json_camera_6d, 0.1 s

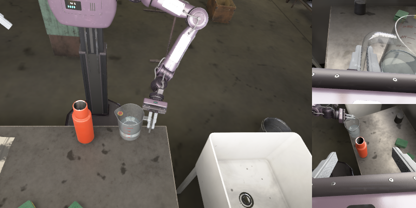R -447 -189 594, 62 57 54, -15 76 -64, 110. L -24 100 979, -18 93 -31, -98 -21 -4, 10. Camera 944, 15 -63 -76
{"right": {"position": [-0.447, -0.189, 0.594], "rotation": [0.774, -0.314, -0.550, -0.145, 0.757, -0.637], "gripper": 0.110}, "left": {"position": [-0.024, 0.100, 0.979], "rotation": [0.103, -0.293, -0.950, -0.978, -0.206, -0.042], "gripper": 0.010}}

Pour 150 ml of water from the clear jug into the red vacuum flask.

{"right": {"position": [-0.447, -0.189, 0.594], "rotation": [0.774, -0.315, -0.550, -0.145, 0.757, -0.637], "gripper": 0.110}, "left": {"position": [-0.024, 0.098, 0.977], "rotation": [0.117, -0.294, -0.949, -0.975, -0.216, -0.053], "gripper": 0.000}}
